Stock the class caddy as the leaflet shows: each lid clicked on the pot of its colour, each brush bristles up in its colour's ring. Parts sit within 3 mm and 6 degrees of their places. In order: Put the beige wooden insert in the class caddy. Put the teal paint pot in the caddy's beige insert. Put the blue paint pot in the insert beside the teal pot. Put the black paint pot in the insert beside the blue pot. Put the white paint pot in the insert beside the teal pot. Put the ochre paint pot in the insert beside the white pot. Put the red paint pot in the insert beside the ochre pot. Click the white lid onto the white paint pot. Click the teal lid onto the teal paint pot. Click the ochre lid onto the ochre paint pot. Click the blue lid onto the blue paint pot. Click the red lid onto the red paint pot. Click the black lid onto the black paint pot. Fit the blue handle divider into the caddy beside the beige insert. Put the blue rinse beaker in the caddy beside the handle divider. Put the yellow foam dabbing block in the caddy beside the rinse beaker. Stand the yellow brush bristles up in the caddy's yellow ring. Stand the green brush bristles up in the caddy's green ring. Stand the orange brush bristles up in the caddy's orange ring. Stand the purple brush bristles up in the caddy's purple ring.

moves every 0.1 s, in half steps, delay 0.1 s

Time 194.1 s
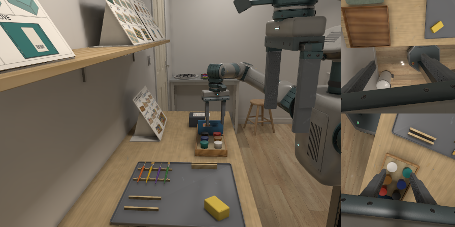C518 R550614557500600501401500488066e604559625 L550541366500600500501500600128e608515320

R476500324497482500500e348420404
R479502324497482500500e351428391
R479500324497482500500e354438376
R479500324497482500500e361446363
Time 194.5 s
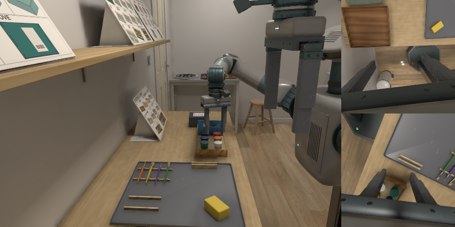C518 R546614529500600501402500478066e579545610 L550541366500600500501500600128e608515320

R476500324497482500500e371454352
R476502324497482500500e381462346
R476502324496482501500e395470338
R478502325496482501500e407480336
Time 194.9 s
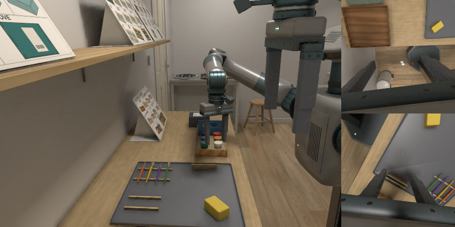C518 R541614500500600501405501468066e557536586 L550542366500600500501500600128e608515320

R479508327497482500500e417490333
R479516330497484500500e427502336
R478528335498484501500e436516338
R478544345497484503500e445530346
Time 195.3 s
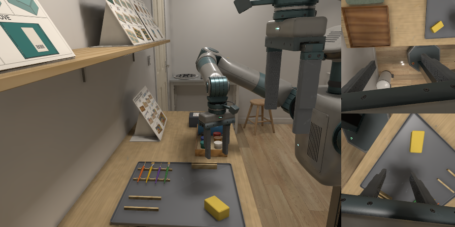C518 R538615472501600501409501459066e542532558 L550542366500600500501500600128e608515320

R481566364497486503500e454544363
R487586388496488501500e460556383
R490590424e468560418
R495582455
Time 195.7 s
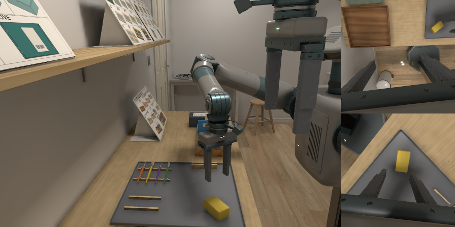C518 R535626450501600501412501452066e534538534 L550542366500600500501500600128e608515320

R498554481498498501500
R501528494
hold
hold
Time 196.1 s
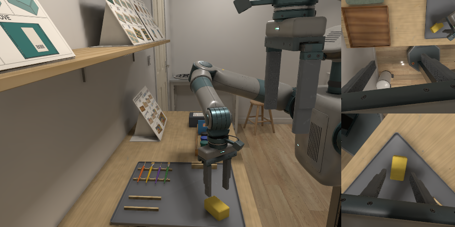C518 R534635446500600500413500451066e531544528 L550542366500600500501500600128e608514320

hold
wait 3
R501498504
hold
hold
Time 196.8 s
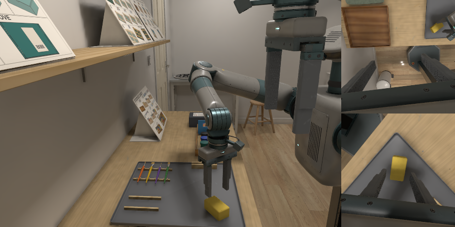C518 R534635446500600500413500451066e531545528 L550542366500600500501500600128e608515320

hold
hold
R501520502
R501542502
R501560502
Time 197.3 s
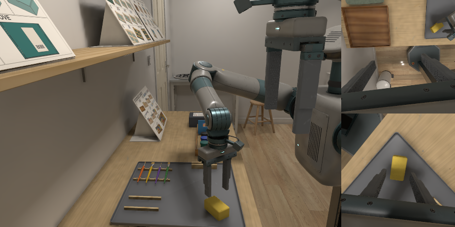C518 R534636446500600500413500451066e531545528 L550542366500600500501500600128e608515320

R501564502
R501554502498500501500
R504538502
R503520500
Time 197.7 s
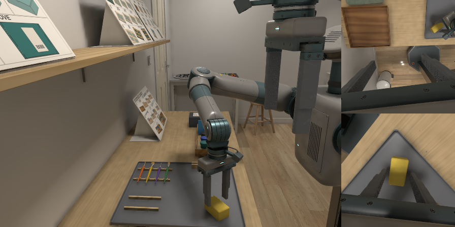C518 R534646446500600500413500451066e529552527 L550542366500600500501500600128e608515320

R503508500500500500474
R501502502
hold
hold
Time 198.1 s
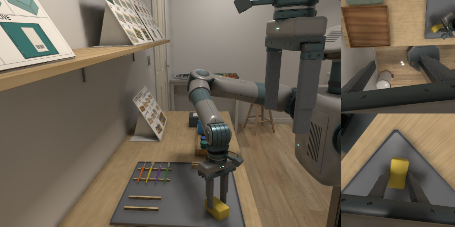C518 R534649446500600500413500451045e529553527 L550541366500600500501500600128e608515320

R503496503
R503472503
R502442506
R503400516498504501500e520434528
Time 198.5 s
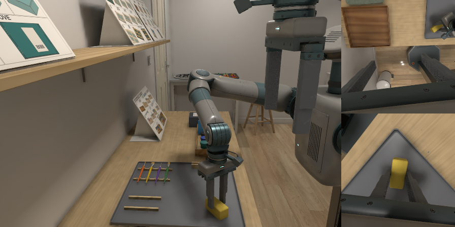C518 R534648447500600500413500451041e529553527 L550542366500600500501500600128e608515320

R507372531498508501500
R511358558500518500500
R516362587500526500500
R520382617502536499500
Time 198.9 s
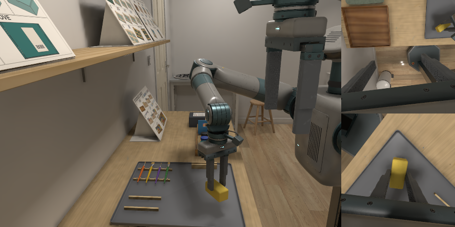C518 R534629451499600499411499455041e533541534 L550542366500600500501500600128e608515320

R525406639502544499500e562440638
R526436656500550497500e569458650
R528458665500554497500e575476657
R528478672502554499500e582494660
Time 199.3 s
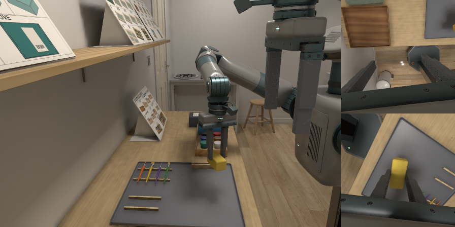C518 R537613471499600499403499476041e543530555 L550542366500600500501500600128e608515320

R530492674502556499500e590508659
R530498674502556499500e600522656
R528500675502556499500e610532653
R528502675502556499500e621542647
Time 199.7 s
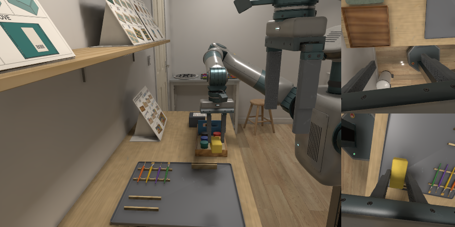C518 R541610499499600499400499508041e558529583 L550542366500600500501500600128e608515320

R528502675502556499500e627552639
R530502674502556499500e634562628
R530502674502556499500e640570616
R530502674502556499500
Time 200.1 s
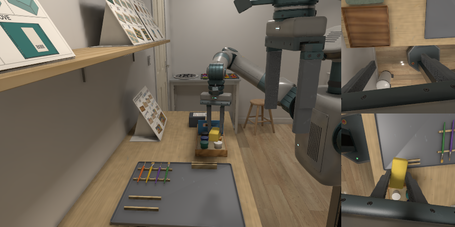C518 R545610528499600499408500538041e579537607 L550541366500600500501500600128e608515320

R530502674502556499500
R528502675503556497500
R528502675503556497500
R530502674503556497500
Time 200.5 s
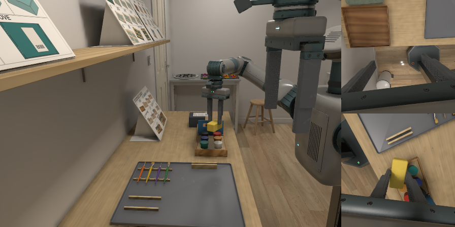C518 R549610556499600498424501565041e602552623 L550541366500600500501500600128e608515320

R530502674504556499500
R531502675504556499500
R531502675503556497500
R530504674502556499500
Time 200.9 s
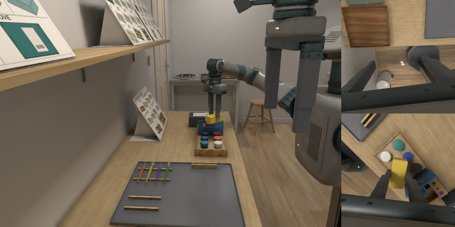C518 R553610585499600499448501586041e621569630 L550541366500600500501500600128e608515320

R530508674502556499500
R529518670504556499500
R528528665504554499500
R527548655503550497500e536538497
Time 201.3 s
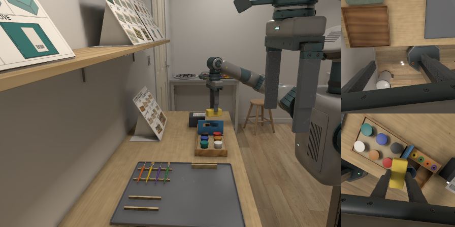C518 R557611613499600498478502597041e633579631 L550541367500600500501500600128e608515320

R526566644503546497500e533538496
R522590616504538499500
R517608589504528499500
R511606555504518499500
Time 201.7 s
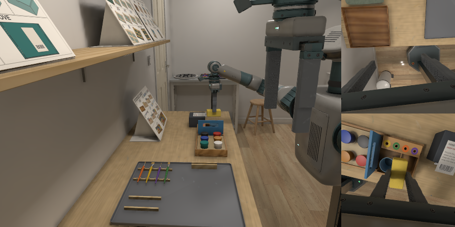C518 R561621637500600498504502600041e639585631 L550541367500600500501500600128e608515320

R508588529
R504556512
hold
hold
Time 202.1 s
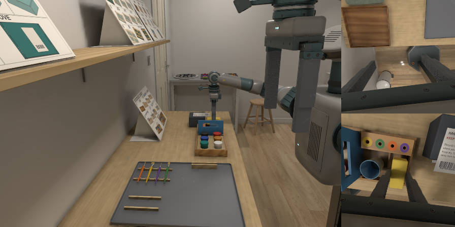C518 R562636644500600499512501599041e643588630 L550541367500600500501500600128e608515320

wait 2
R502498499
hold
R502498496
hold
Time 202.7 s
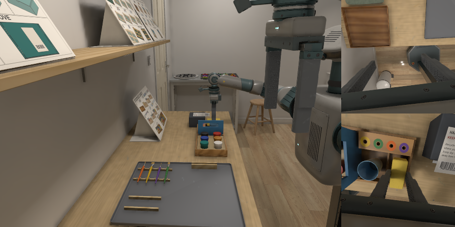C518 R562638644500600500512500599041e644588630 L550541367500600500501500600128e608515320

hold
hold
R502498496
R503502495501502502500
R503508495
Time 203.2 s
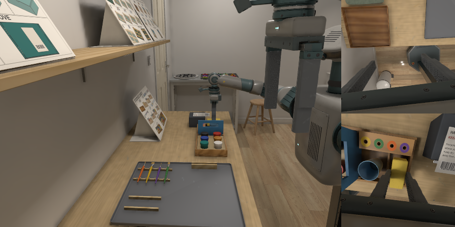C518 R562638644500600500512500599041e644588630 L550541367500600500501500600128e608515320

R505516496e502512499
R503526497
R502534499
R502538499
